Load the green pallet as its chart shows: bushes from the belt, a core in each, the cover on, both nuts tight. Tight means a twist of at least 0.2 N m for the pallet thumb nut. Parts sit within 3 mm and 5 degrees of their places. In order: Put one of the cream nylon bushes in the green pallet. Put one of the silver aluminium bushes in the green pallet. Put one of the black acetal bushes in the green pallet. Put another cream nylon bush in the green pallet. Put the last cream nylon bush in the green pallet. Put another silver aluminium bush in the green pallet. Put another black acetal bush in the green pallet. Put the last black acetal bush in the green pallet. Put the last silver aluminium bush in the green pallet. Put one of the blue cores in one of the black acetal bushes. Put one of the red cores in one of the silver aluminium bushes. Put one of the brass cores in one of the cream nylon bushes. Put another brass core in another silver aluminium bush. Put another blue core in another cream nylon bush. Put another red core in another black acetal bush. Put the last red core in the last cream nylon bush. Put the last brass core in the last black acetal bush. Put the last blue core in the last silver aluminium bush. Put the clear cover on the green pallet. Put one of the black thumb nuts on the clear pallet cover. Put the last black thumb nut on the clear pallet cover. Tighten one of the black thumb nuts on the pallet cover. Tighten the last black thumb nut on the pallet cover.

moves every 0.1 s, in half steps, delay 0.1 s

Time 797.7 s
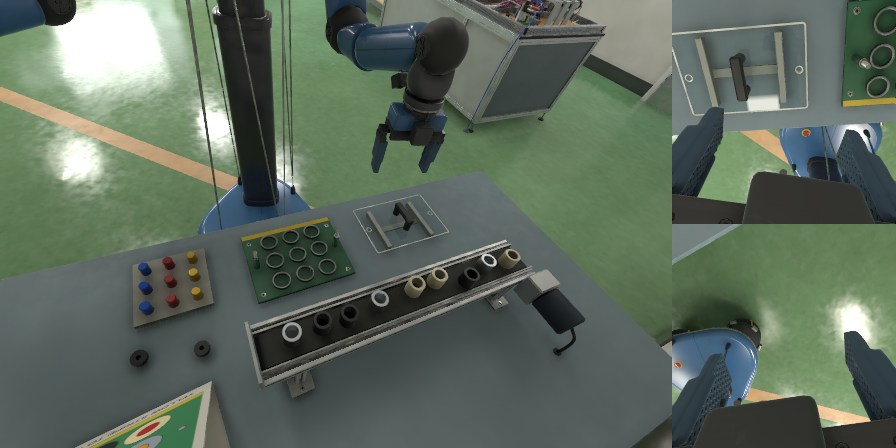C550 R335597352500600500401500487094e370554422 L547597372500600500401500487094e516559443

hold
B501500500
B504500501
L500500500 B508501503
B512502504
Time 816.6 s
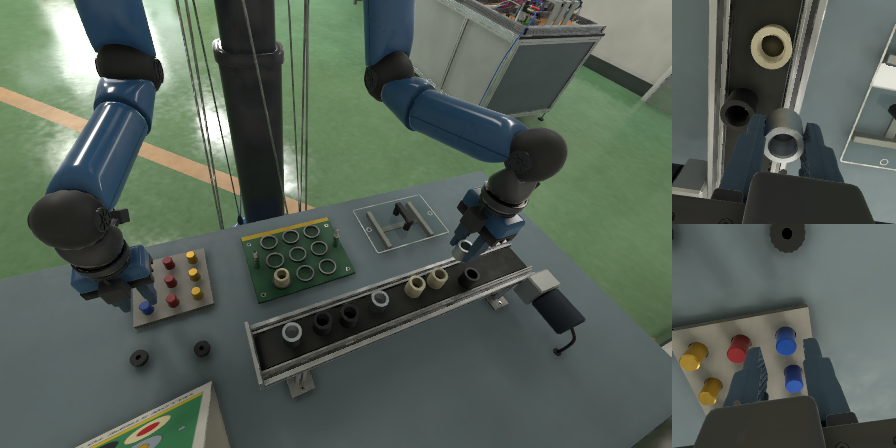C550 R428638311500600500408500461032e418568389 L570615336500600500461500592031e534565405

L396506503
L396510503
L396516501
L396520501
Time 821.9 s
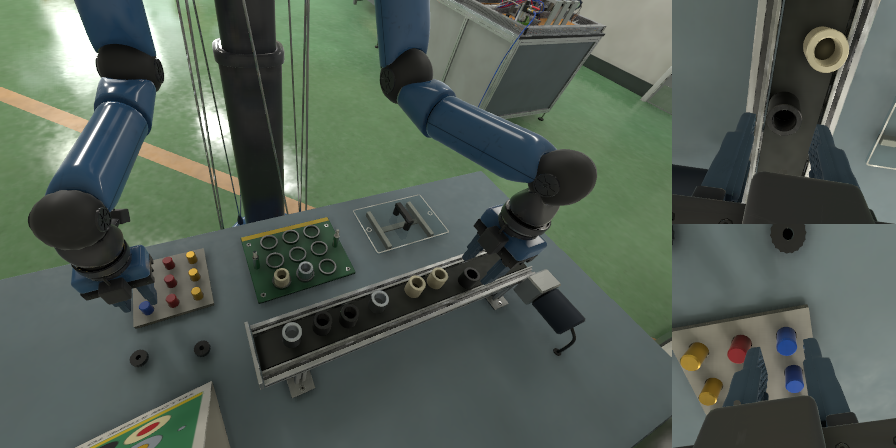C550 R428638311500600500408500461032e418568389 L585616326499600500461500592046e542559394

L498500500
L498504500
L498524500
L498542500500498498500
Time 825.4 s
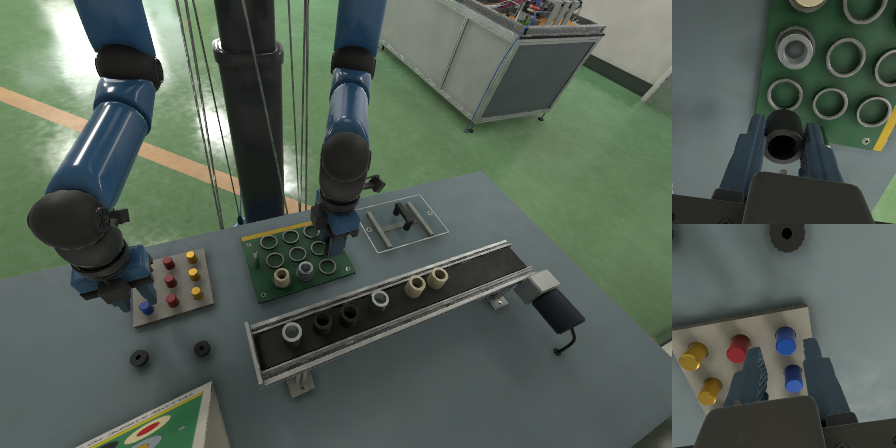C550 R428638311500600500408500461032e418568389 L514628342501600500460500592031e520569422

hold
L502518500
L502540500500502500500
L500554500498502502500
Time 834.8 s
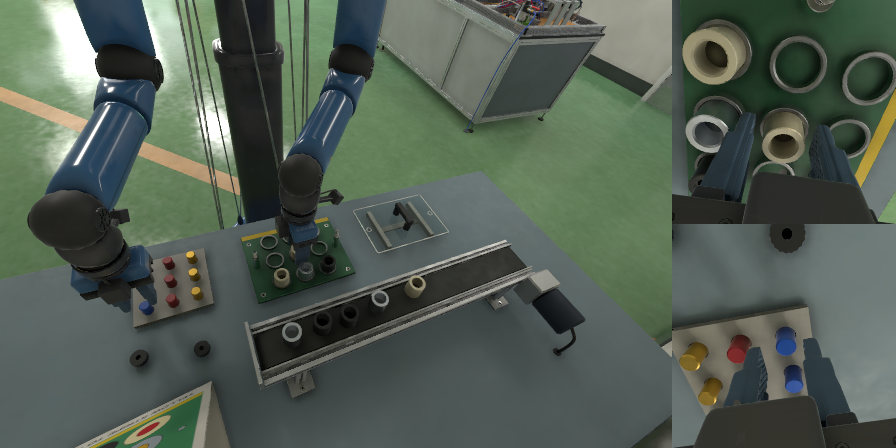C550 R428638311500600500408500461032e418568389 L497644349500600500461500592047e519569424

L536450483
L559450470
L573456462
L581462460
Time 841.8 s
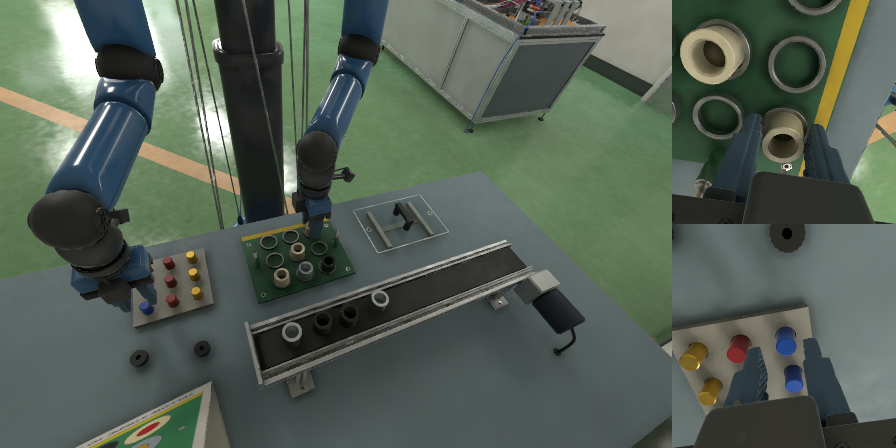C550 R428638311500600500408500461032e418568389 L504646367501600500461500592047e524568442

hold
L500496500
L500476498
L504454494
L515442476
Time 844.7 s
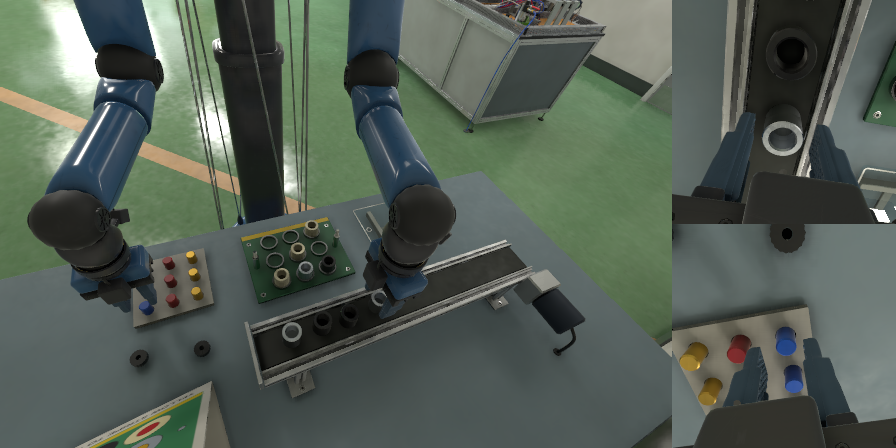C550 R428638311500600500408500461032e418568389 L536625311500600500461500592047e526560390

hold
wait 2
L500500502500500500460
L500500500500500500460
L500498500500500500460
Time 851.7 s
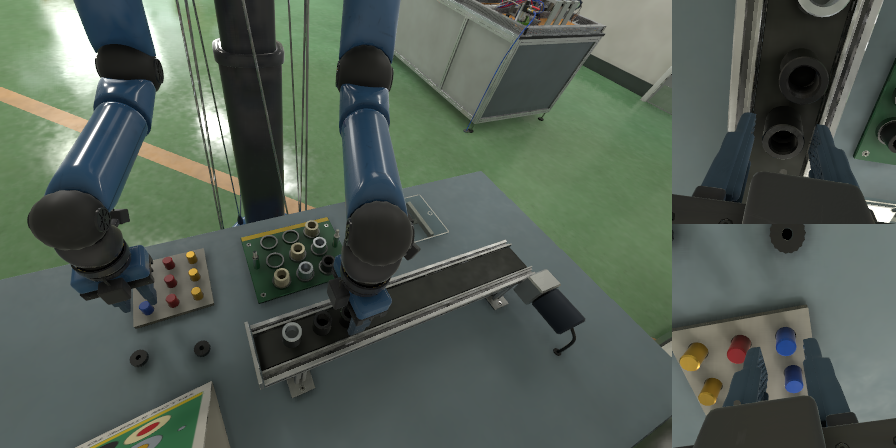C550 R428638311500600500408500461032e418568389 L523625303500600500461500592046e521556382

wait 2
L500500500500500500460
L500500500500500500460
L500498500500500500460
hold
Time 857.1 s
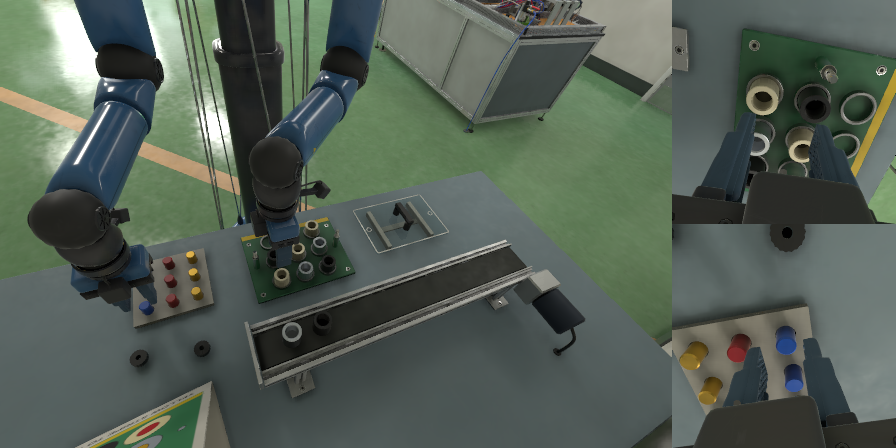C550 R428638311500600500408500461032e418568389 L492627331500600500461500592046e514566407

L550466417
L550468417
L550470419
L550472419
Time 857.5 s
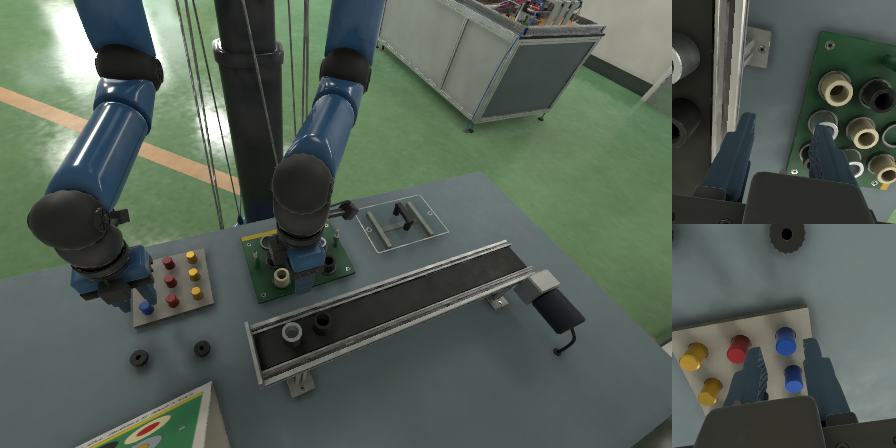C550 R428638311500600500408500461032e418568389 L503620312500600501461499592046e515561391

L544478429
L533484445
L519490465
hold
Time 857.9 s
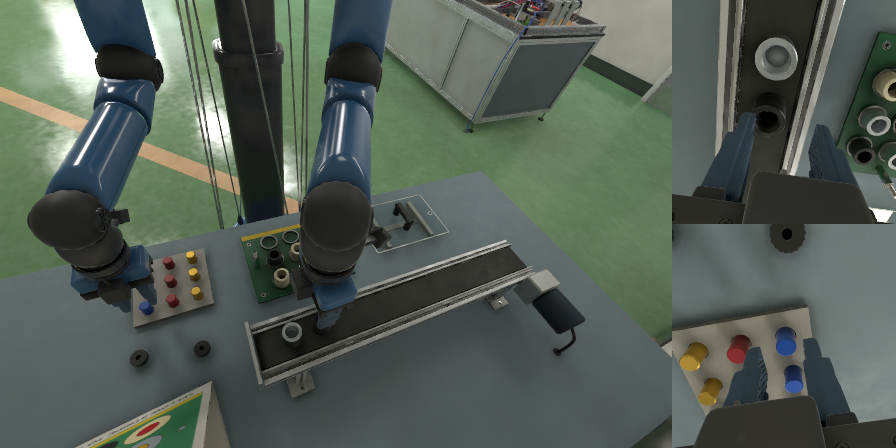C550 R428638311500600500408500461032e418568389 L510616300500600501461499592046e517554379

L502498500
hold
hold
L498524500
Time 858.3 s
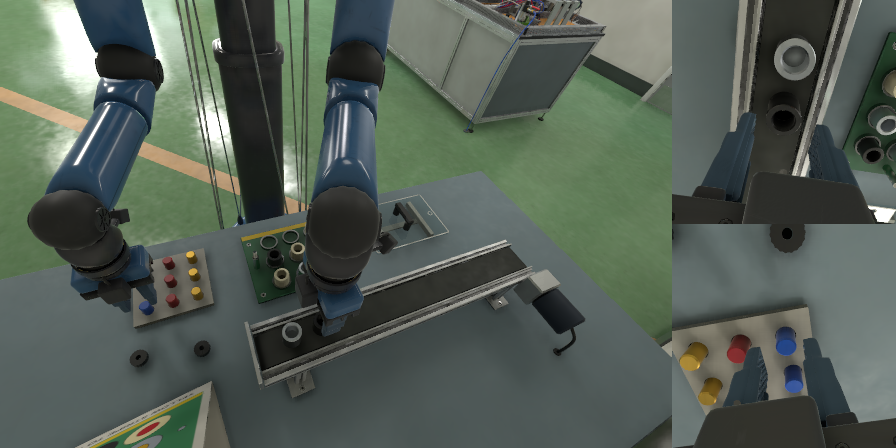C550 R428638311500600500408500461032e418568389 L511616300500600500461500592046e517554379

L498544500
L500542500
L500530500
L500514500
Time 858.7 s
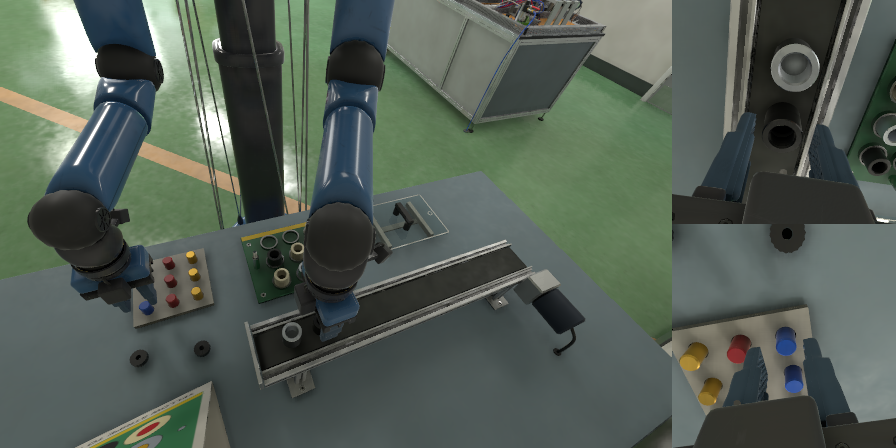C550 R428638311500600500408500461032e418568389 L511625299500600500461500592046e517554378

L500502500
hold
hold
L500500500500500500460
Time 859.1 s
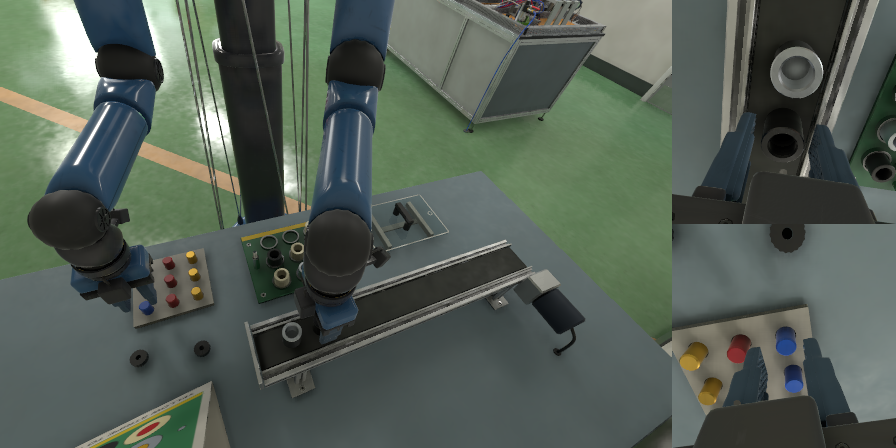C550 R428638311500600500408500461032e418568389 L511625299500600500461500592046e517554378

L500500500500500500460
L500500500500500500460
hold
L500498500500500500466
hold
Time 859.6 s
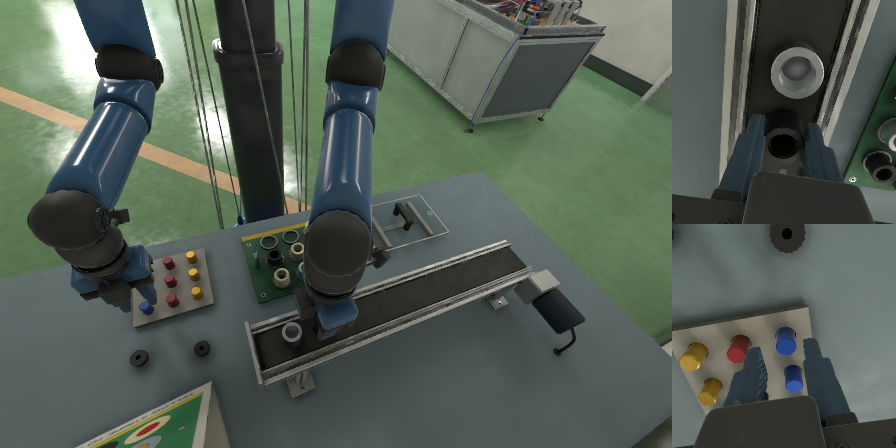C550 R428638311500600500408500461032e418568389 L511625299500600500461500592031e517553378

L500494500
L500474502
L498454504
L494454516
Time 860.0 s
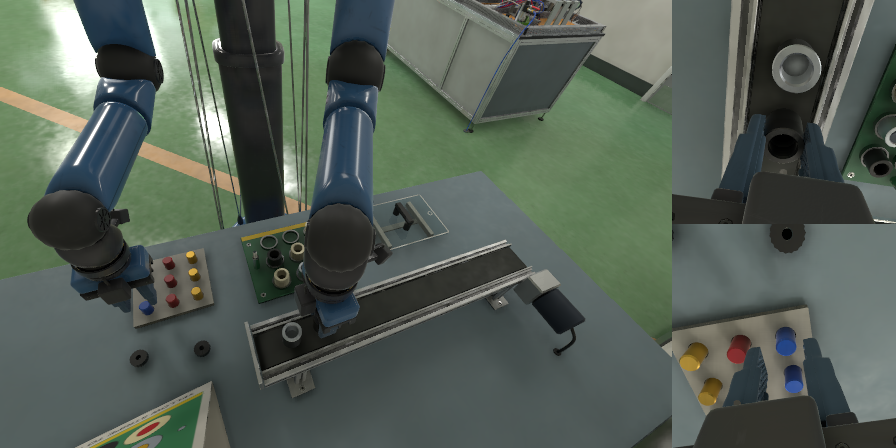C550 R428638311500600500408500461032e418568389 L511618300500600500461500592031e517554379

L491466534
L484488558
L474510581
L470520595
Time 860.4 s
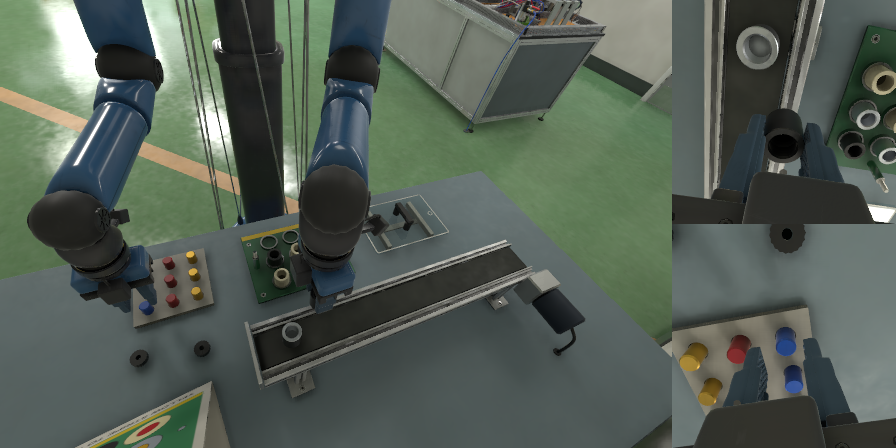C550 R428638311500600500408500461032e418568389 L506617314500600500461500592031e516561391

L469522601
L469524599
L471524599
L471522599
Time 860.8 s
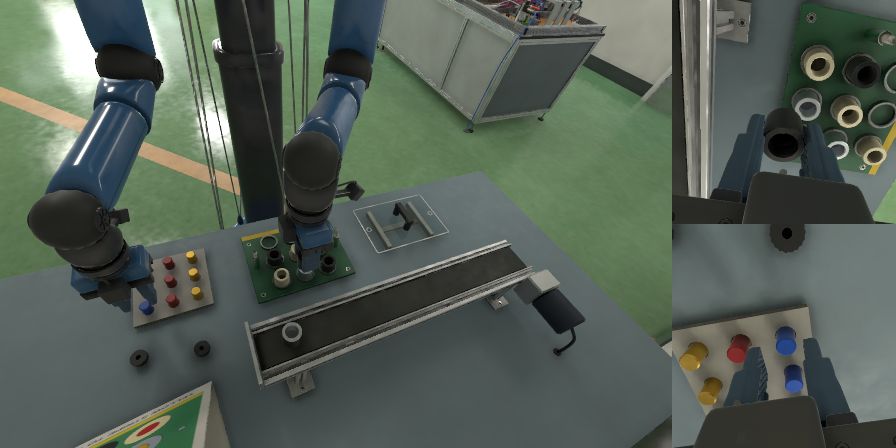C550 R428638311500600500408500461032e418568389 L500621333500600500461500592031e517567411

L469524599
L469524597
L470520593
L478516575
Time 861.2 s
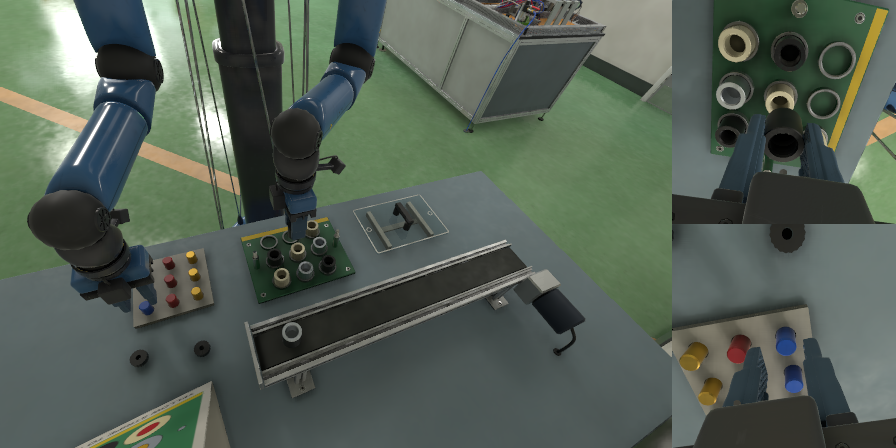C550 R428638311500600500408500461032e418568389 L493627357501600500461500592031e521569430

L485512552
L491508526
hold
hold
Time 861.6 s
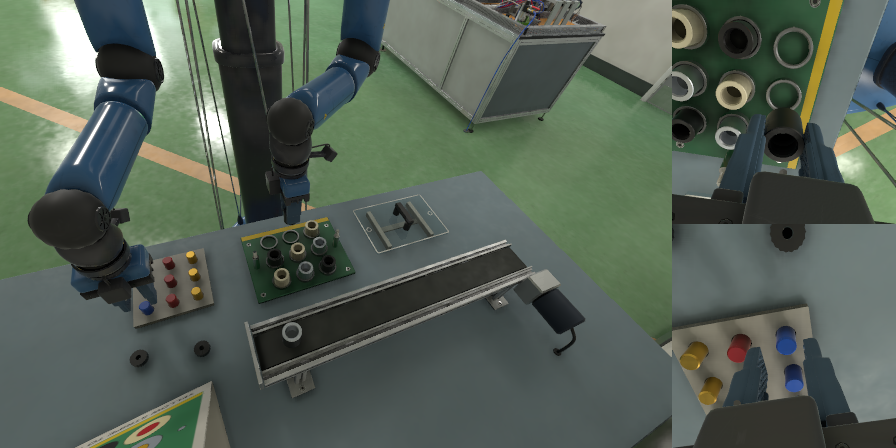C550 R428638311500600500408500461032e418568389 L492628362500600500461500592031e523569435

hold
L500518500
L500540500
L500556500
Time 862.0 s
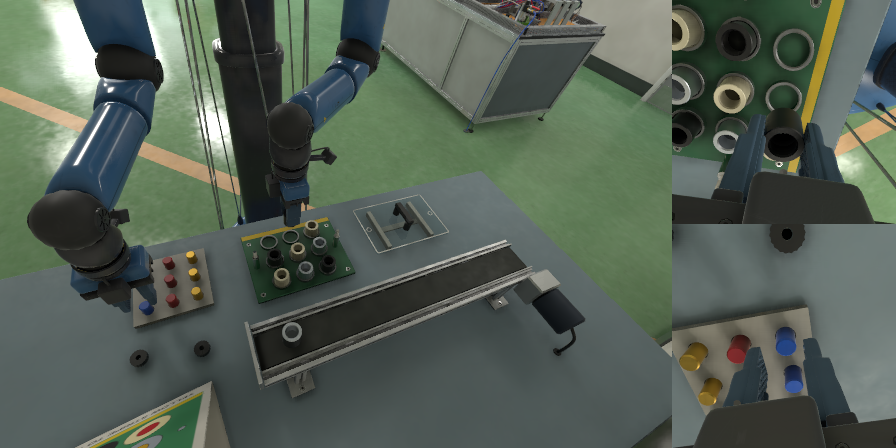C550 R428638311500600500408500461032e418568389 L492633362500600501461500592031e523569435

L500560500
L500548500
L500530500
L500520500
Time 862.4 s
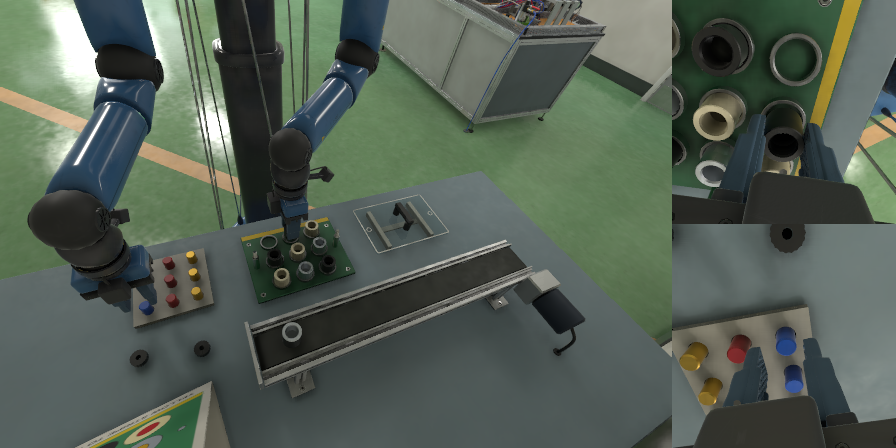C550 R428638311500600500408500461032e418568389 L492644362500600500461500592031e523569434

L500516500
L500508500
L500502500
hold
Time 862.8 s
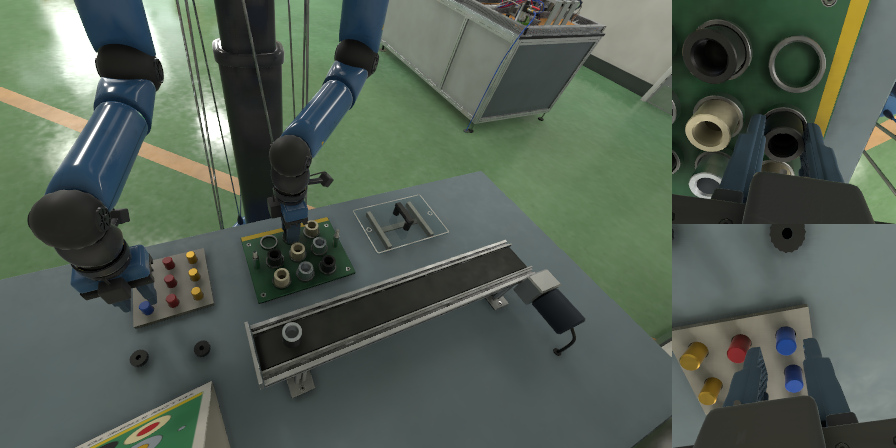C550 R428638311500600500408500461032e418568389 L492645362500600500461500592031e522569433

hold
L500500500500500500515
hold
hold
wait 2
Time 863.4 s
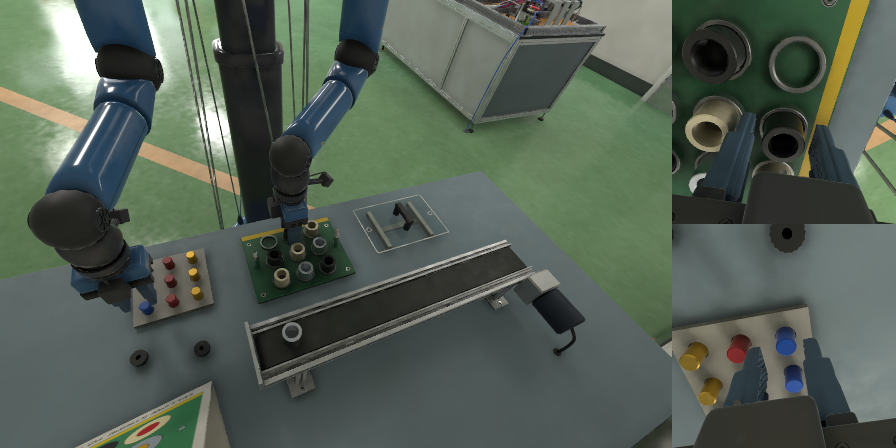C550 R428638311500600500408500461032e418568389 L492645362500600500461500592046e522569433

hold
L500488498
L500468494
L503454474
L507450444
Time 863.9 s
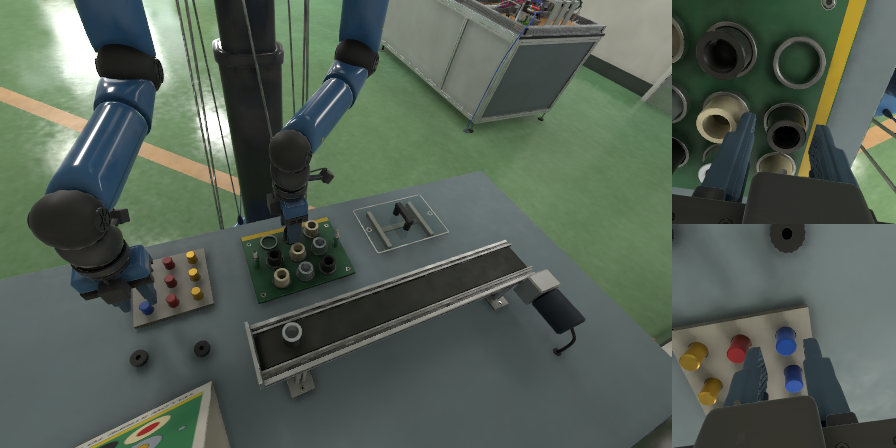C550 R428638311500600500408500461032e418568389 L492638357500600500461500592046e522569432

L508452420
L510460408
L510464404
L510464406
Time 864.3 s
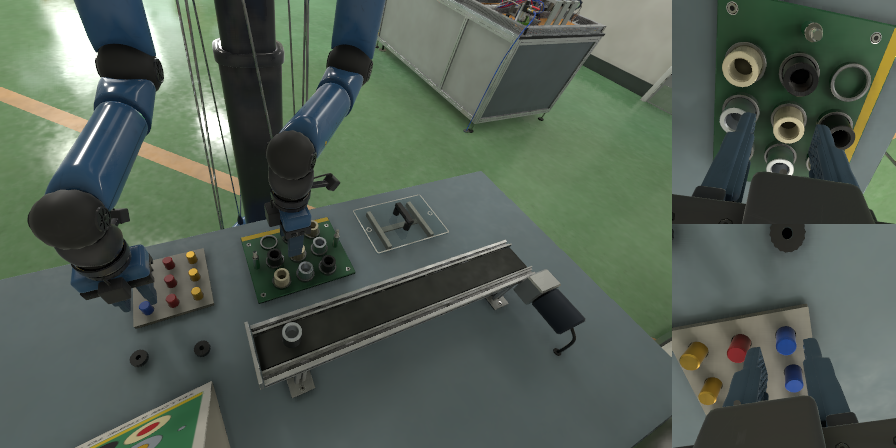C550 R428638311500600500408500461032e418568389 L494630340500600500461500592046e517568416

L510464408
L510464408
L510466406
L512468404
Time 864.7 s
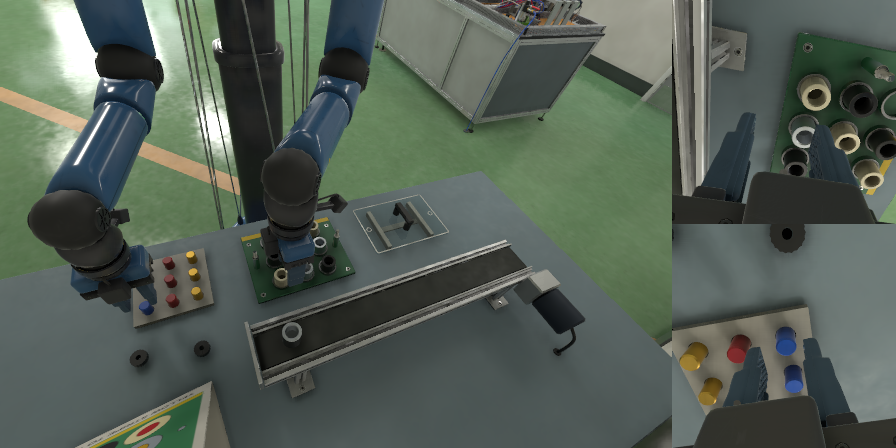C550 R428638311500600500408500461032e418568389 L496623319500600500461500592046e513563397

L510470406
L510474406
L510478416
L508484438
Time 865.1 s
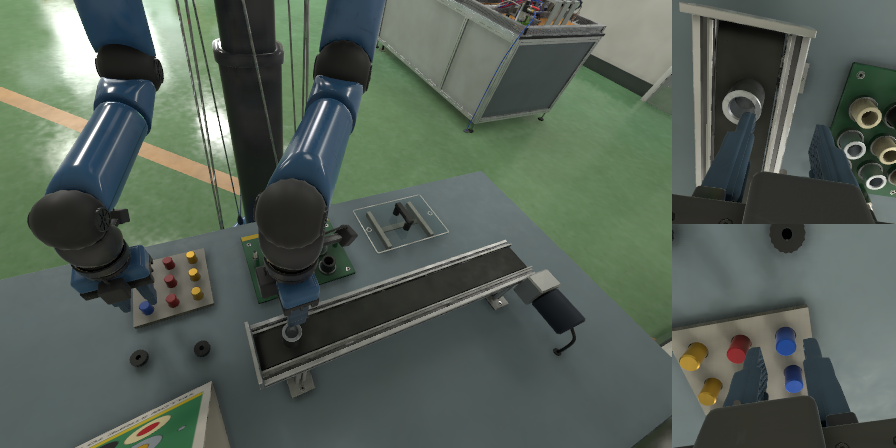C550 R428638311500600500408500461032e418568389 L498617299500600501461499592046e512552377

L505490462
hold
hold
hold
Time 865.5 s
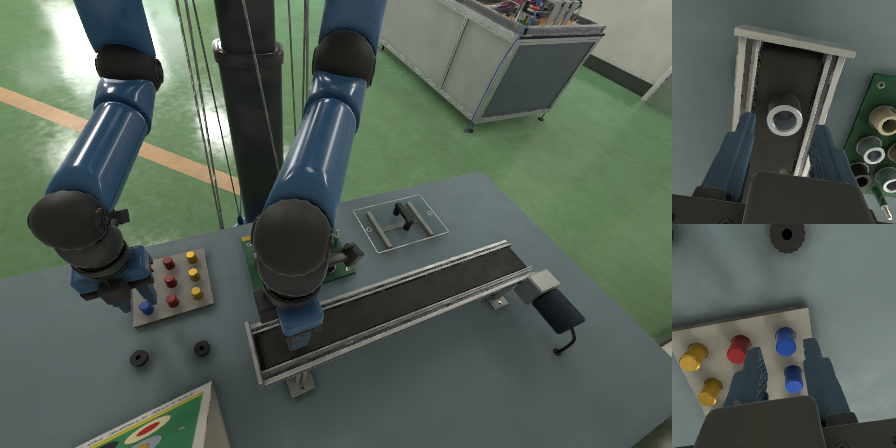C550 R428638311500600500408500461032e418568389 L499616294500600500461500592046e511549372

hold
hold
L498522500
L500544500
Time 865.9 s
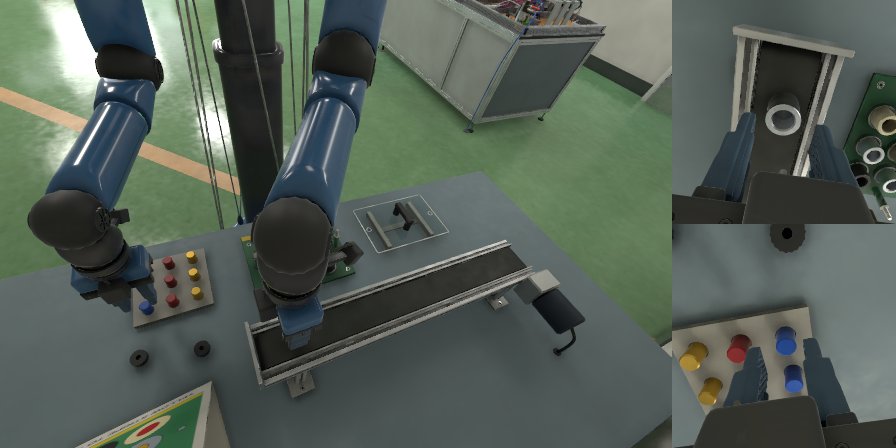C550 R428638311500600500408500461032e418568389 L498618294500600500461500592046e511549372

L500542500
L500528498
L500516500
hold
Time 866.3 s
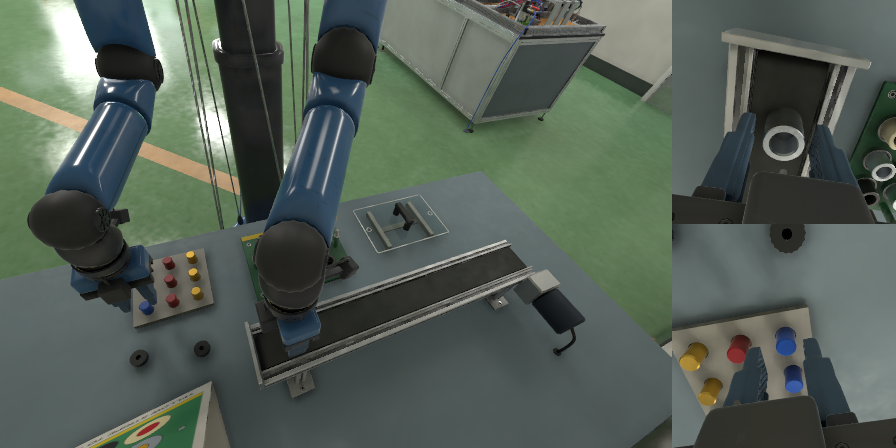C550 R428638311500600500408500461032e418568389 L499625294500600500461500592046e511547370

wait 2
L500500500500500500460
L500500500500500500460
L500498500500500500460
hold
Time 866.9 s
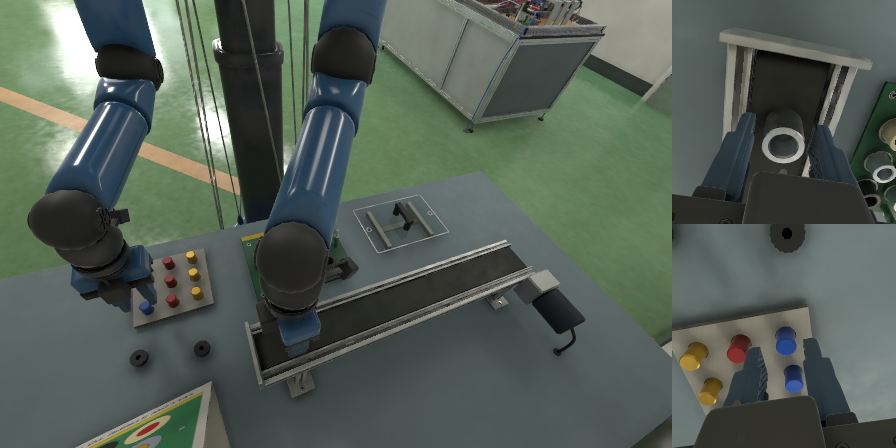C550 R428638311500600500408500461032e418568389 L499625294500600500461500592032e511547370

L500500502500500500468
hold
L498490504
L496470510
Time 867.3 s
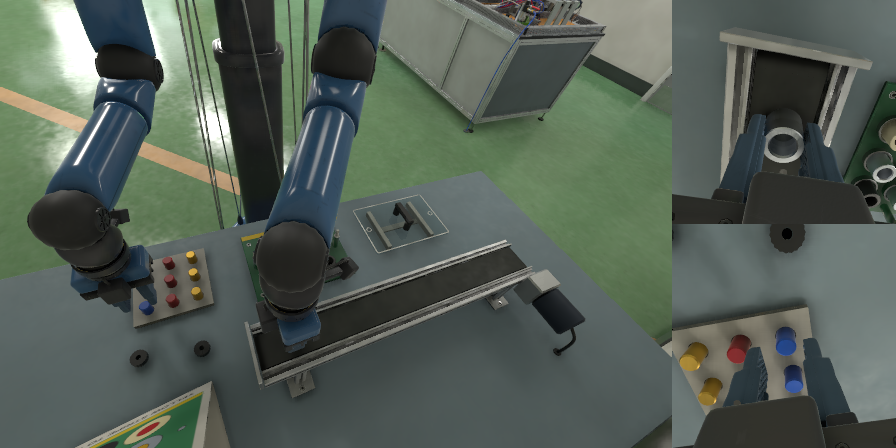C550 R428638311500600500408500461032e418568389 L499625294500600500461500592031e511548371

L491466530
L480480563
L472498591
L469508603
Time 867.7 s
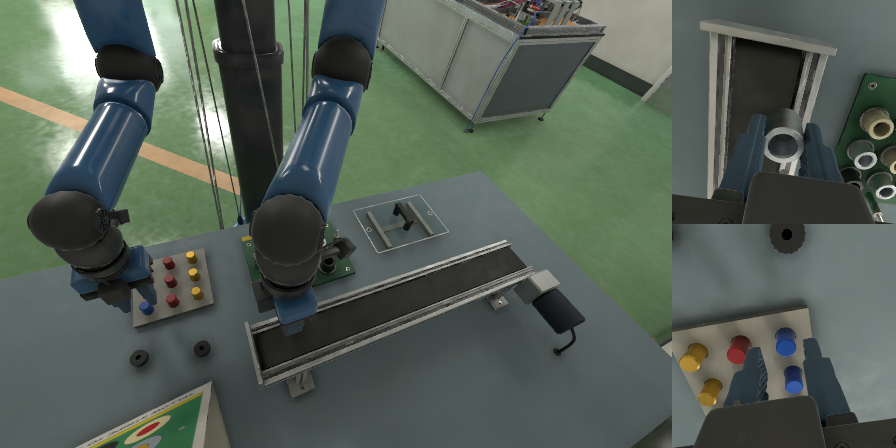C550 R428638311500600500408500461032e418568389 L495620303500600500461500592031e511557385

L467516605
L467518605
L469518603
L469518603
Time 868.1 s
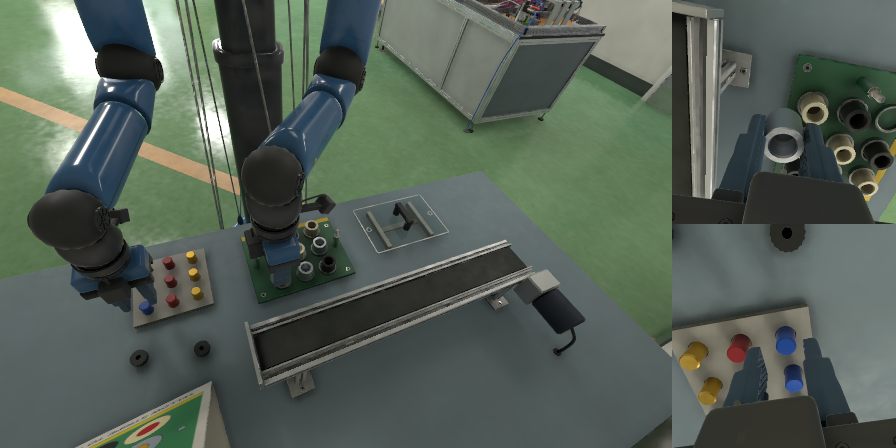C550 R428638311500600500408500461032e418568389 L488623326500600500461500592031e513566405

L469520603
L467518603
L470514591
L480512569
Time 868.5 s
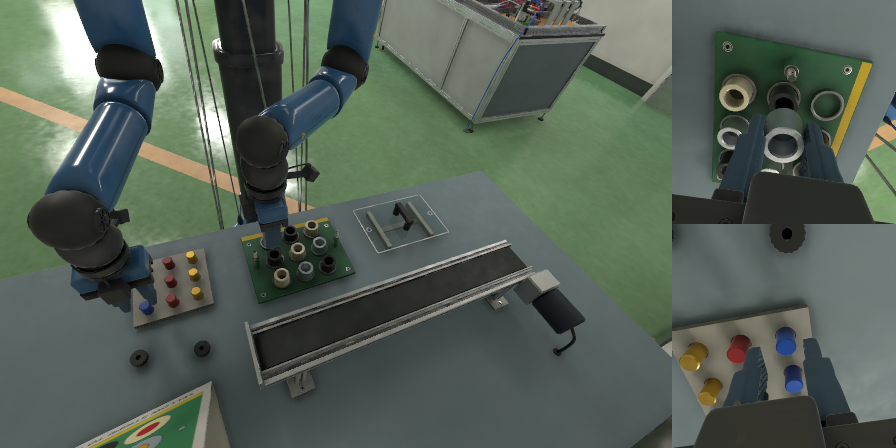C550 R428638311500600500408500461032e418568389 L481627349501600500461500592031e517569422

L487508542
hold
hold
L500500500
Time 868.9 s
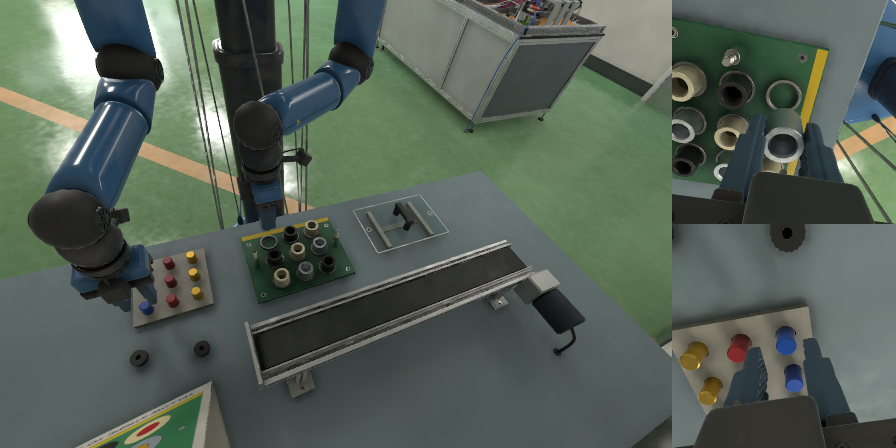C550 R428638311500600500408500461032e418568389 L479628357500600500461500592031e519569426

hold
L500510500
L500528500
L500546500
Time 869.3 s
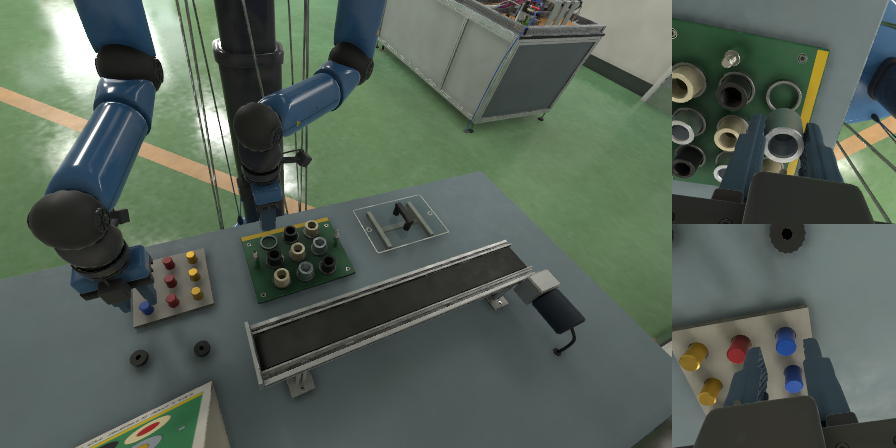C550 R428638311500600500408500461032e418568389 L479631357500600500461500592031e519569425

L500560500
L500556500
L500538500
L500524500
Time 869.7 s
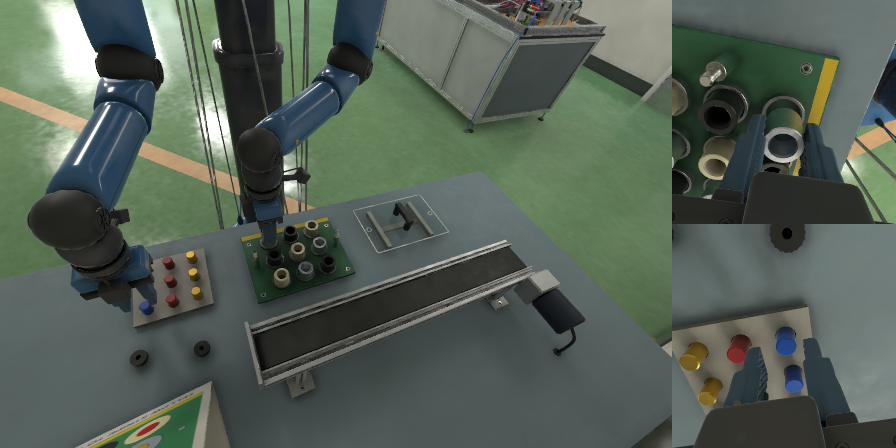C550 R428638311500600500408500461032e418568389 L479643356500600501461500592031e518569424

L500518500
L500514500
hold
hold
